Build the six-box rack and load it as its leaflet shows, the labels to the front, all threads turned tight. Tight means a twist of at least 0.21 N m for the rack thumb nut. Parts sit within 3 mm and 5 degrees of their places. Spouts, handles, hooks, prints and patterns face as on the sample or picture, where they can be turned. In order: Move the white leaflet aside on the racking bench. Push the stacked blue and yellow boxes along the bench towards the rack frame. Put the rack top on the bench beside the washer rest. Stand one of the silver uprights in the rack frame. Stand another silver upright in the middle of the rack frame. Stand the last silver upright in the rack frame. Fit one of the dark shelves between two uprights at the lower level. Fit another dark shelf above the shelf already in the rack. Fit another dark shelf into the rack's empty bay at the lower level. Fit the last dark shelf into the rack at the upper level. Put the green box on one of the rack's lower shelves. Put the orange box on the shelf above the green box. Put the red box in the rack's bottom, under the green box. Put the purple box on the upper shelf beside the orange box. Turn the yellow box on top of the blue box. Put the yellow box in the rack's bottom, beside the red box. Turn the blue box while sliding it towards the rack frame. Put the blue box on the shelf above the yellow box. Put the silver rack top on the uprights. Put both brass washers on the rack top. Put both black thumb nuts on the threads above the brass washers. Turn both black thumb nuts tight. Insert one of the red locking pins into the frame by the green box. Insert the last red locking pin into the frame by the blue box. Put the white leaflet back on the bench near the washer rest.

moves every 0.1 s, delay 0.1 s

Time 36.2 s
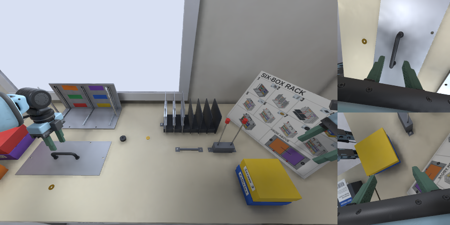C544 R610605307456590500524511596080e636575232 L377628330500597474502526597041e364556271 E500544

R501530480505489497500e502501475
R501535476506487496500
R501534477505488496500
R501525483505490497500
R500514490503494498500
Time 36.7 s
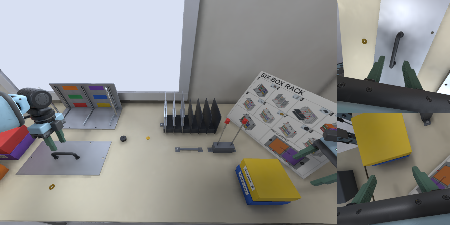C544 R610621297462592500503501600080e635580220 L377628330500597474502526597041e364556271 E500544

R500505496
hold
hold
R499507500498500496486
R498515500496499492500
R497521501494498488500
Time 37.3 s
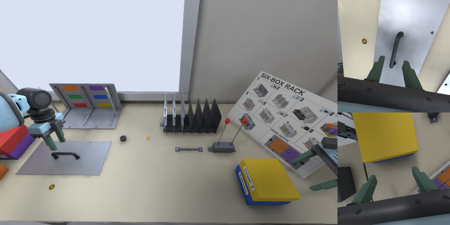C543 R610625296466594498501502600066e635579221 L377628330500597474502526597041e364556271 E500544

R497526501493498485500
R497527500493499484500
R497526499493499485500
R495521500495498487500
R492515501496499490500
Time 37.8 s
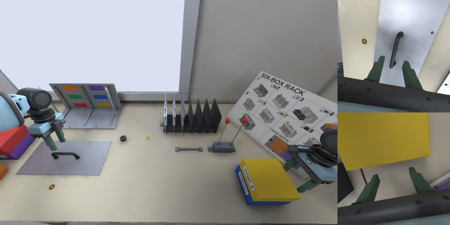C544 R608638296492599485501515599066e633583230 L377628330500597474502526597041e364556271 E500544

R488507500498499495500
R485503500
R484501500500500500500
R483500500e498503507
R476500499e498502510
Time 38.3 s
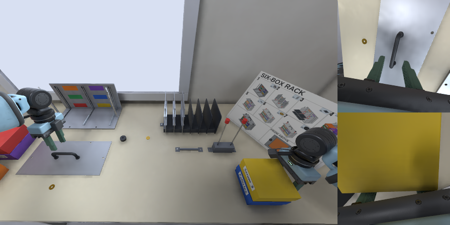C543 R601641296499598482501518598066e630587234 L377628330500597474502526597041e364556271 E500544

R468500500500500500500e496503513
R463499500e492506516
R461499500e490507518
R461500500e489509519
R462500500e488509521
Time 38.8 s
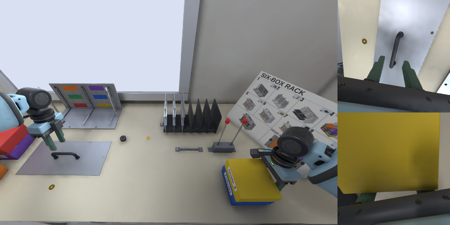C544 R583641296500598482501518598066e626590243 L377628330500597474502526597041e364556271 E500544

R462500500e488506522
R461500500e488503524
R461499500e487501526
R461500500e484504525
R461500500500500500500e481504525
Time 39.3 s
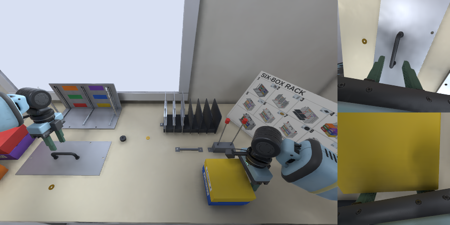C544 R562641296500598482501518598066e619593256 L377628330500597474502526597041e364556271 E500544

R462500500e481501527
R462500500e480501526
R461500500500500501500e477507522
R460500500501500503500
R460501500502500504500
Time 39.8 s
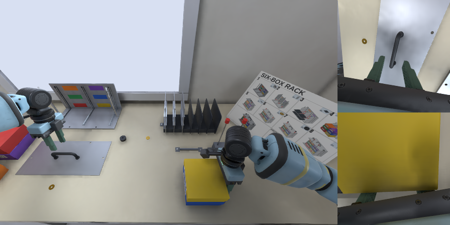C544 R541641296499598482501518598066e607596269 L377628330500597474502526597041e364556271 E500544

R460501500503501505500
R460502500503501505500
R460502500503500505500
R460501500503500505500
R460501500502501505500
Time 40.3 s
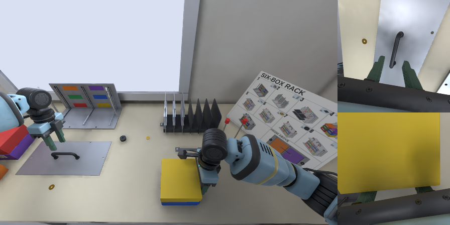C544 R519642296491599488500513599066e593602274 L377628330500597474502526597041e364556271 E500544

R460501500502501504500
R461501499503500504500
R460501500503500505500
R460502500503501505500
R460501500503501505500
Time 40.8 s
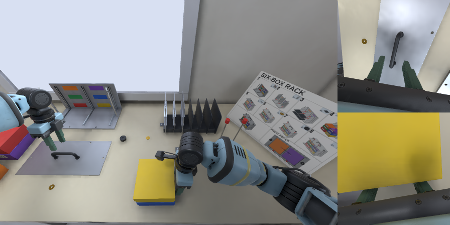C544 R498642297482598492500508600066e577606278 L377628330500597474502526597041e364556271 E500544

R461501500502500505500
R463501500502500504500
R469501500502500503500
R475500500501501503500
R479500500
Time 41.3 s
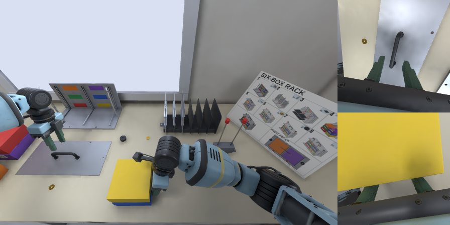C544 R479643297476597496500504600066e564608280 L377628330500597474502526597041e364556271 E500544

R482500500500500501500
R489499500
hold
R500500500
hold
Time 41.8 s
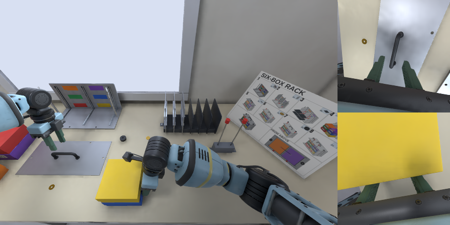C544 R472643297474597496501504600066e559608280 L377628330500597474502526597041e364556271 E500544

R501500500 L500502500
R506499500 L499511497
R513496500 L499521494500499500500
R517488500 L499526493
R517480500 L500527493
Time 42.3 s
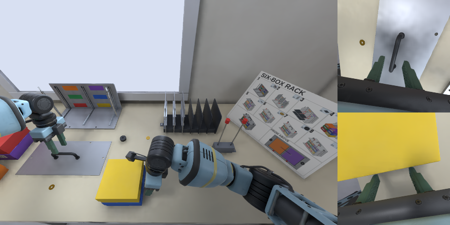C544 R477640297474597496501504600066e563608280 L377635328500597474501526597041e364559270 E500544

R514473501 L500525493
R511469500500500500500 L500521494500500500460
R508469500e506483514 L500512496
R507473500e508478517 L500504499
R505479500e507480515
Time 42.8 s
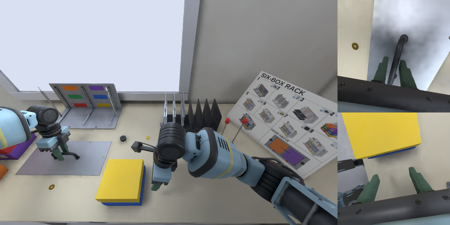C544 R483625297474596497501504600066e568600286 L377644326500597474500526597012e364563270 E500544

R504486500e505486510
R502493500
hold
R500500500
hold
R500499500 L500498500
R503498501501501500500 L500489500
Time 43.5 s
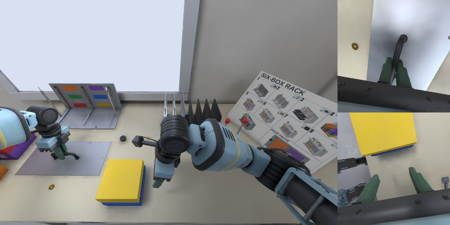C544 R484621297474596496501504600066e569596288 L377644326500597474500526597012e364562270 E500544

R506497501501503500500 L500478499500501500500
R510497501500505500500e511497500 L500471498500506500500
R514496501500506500500e516493501 L500468494500511500500
R516495502501507500500e519490502 L499468491500515500500
R517494502501508501500e520492500 L499470489500518500500
